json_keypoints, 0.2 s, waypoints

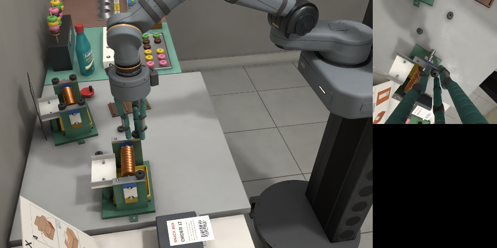R 662 70 144, 0 0 -100, -24 -97 0, 28. Base. Camera 649 866 821, -12 -76 -64, -99 16 0
{"arm": {"points": [662.7, 69.4, 264.1, 668.1, 93.1, 144.1, 656.8, 46.3, 144.0]}, "base": [0.0, 0.0, 0.000]}

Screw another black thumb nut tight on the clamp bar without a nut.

{"arm": {"points": [662.7, 69.4, 263.1, 668.2, 93.1, 143.1, 656.8, 46.3, 143.0]}}
